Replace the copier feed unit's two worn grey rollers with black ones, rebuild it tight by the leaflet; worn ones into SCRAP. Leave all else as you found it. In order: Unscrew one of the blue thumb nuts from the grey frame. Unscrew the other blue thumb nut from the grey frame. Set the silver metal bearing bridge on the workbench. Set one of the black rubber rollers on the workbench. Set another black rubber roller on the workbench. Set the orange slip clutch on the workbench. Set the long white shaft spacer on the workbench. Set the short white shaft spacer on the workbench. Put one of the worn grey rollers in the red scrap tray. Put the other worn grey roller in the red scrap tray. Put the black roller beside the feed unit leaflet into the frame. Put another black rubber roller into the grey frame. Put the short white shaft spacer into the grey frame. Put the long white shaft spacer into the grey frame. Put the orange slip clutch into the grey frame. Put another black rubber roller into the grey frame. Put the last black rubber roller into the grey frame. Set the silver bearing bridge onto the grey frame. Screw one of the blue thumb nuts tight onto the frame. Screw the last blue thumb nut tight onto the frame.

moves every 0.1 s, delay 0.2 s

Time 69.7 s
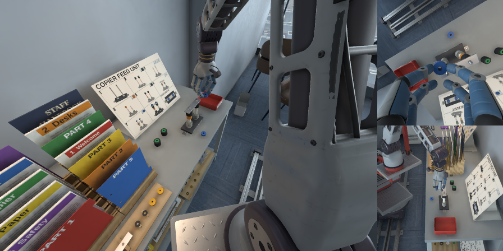C547 R525595390500600500404500472023t518481647i518520647m482515646r482486646e536479313 E491547

R518555493500554501500t500503499m500499500r500501500
R513556493500554501500t500504498i500493498m500498499
R511552494500551500500t500506498i500491497m500496498r500504498
R507545495500544500500m500496499r500504499
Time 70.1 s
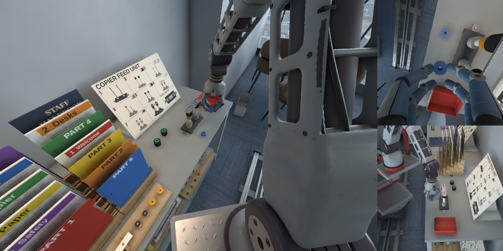C547 R533619387500600500413500549023t518481647i518520647m482515646r482485646e539486323 E491547

R504535495500533500500t500506498i500490497m500496499r500505498
R502522497500517500500t500507498i500489497m500496499r500504499
R501511500t500504499i500493498m500499499r500501499
R500505501t500501500i500499500m500501500r500498501
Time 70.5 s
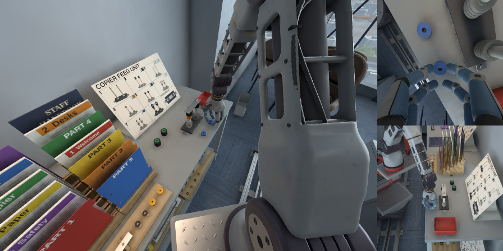C547 R535633385500600500445500583022t518482647i518519646m482511644r482489644e539493331 E491547

R500503500500500500500t500499500i500501500m500503501r500497501
Ri500501500m500503501r500497501
Rt500499499i500501499m500503500r500497500
Rt500499500i500501500m500503500r500497500
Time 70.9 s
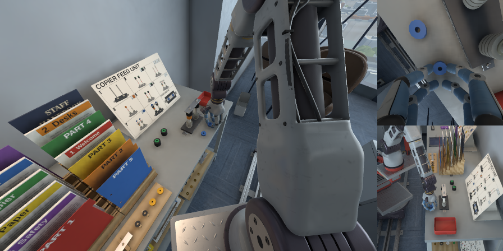C547 R535636385500600500446500584024t518480647i518520647m482512644r482488645e539494332 E491547

Rt500496500i500505500m500505500r500495500
Rt500493500i500508500m500511501r500489501
Rt500493500m500512502r500488502
Ri500504500m500510502r500490502
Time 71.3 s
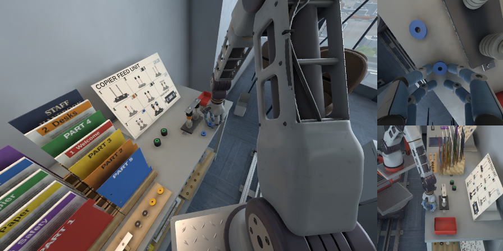C547 R535636385500600500446500584032t518476647i518524647m482517645r482483645e539494332 E491547

Ri500501500r500494501
R500497500
R500491500m500502500
R500481500r500499500
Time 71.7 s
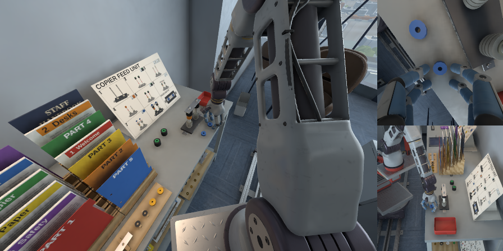C547 R535635385500600500446500584040t518472647i518528647m482527646r482473647e539494332 E491547

R499466500r500499500
R497456500500499500500
R494456500500497500500
R489458500500491500500
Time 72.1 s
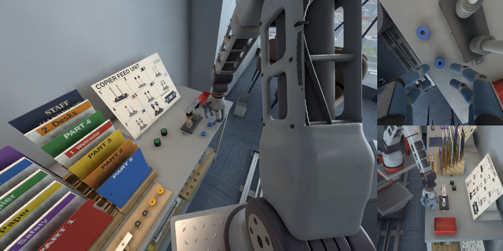C547 R534622385500600500446500584041t518472647i518528647m482528646r482472647e539487324 E491547

R481455500500480500500
R474455498500473500500
R470461498500473500500
R468471499500478500500
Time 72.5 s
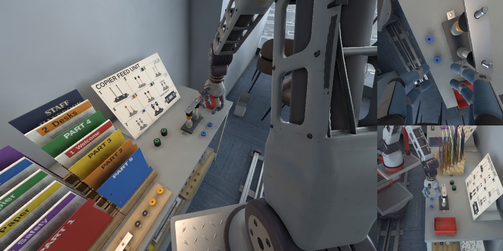C547 R527603385500600500426500567041t518472647i518528647m482528646r482472647e537479313 E491547

R465482501499488500500
R466496504499496500500
R471514504
R479525503t500503500i500497500m500498500r500503500
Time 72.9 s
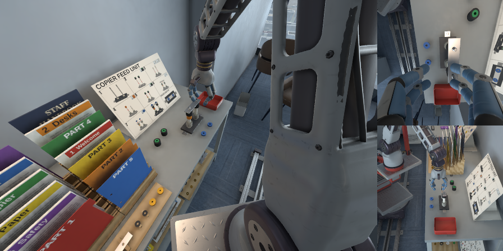C547 R511596385500600500414500551041t518472647i518528647m482528646r482472647e531478310 E491547

R489524502t500505500i500495500m500494500r500505500
R497517501t500505500m500495500
R500508500t500505500i500495500m500495500r500505500
Rt500505500i500495500m500495500r500505500
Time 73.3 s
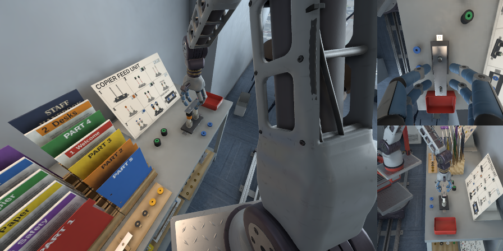C547 R507605386500600500414500551031t518477647i518524646m482524646r482476646e528482315 E491547

R501500500t500504500i500495500r500505500
Rt500506498i500491498m500491498r500509498
Rt500516494i500478491m500478491r500522491
Rt500522490i500469485m500469485r500530485
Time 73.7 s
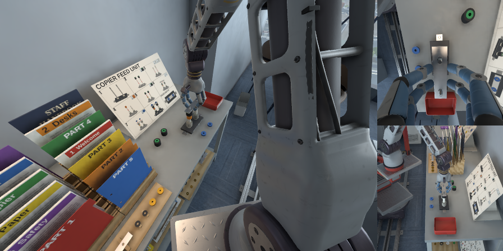C547 R507605386500600500414500551024t518481646i518520646m482520646r482481646e528482315 E491547

R500495500t500518493i500475489m500475489r500524489
R500483500t500516493i500477490m500477490r500521490
R501473499t500515494i500478491m500478491r500520492
R505472497t500514494i500479491m500479491
R511480493
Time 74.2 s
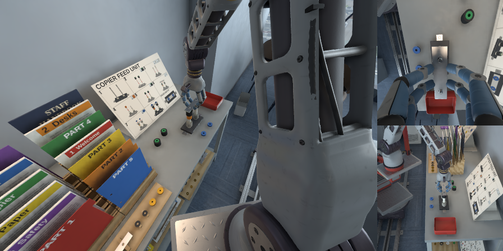C547 R507600386500600500414500551022t518481646i518520646m482520646r482481646e529480312 E491547

R519498488
R524517486500501500500
R526531485
R524538486t500516493i500477490m500478490r500521491
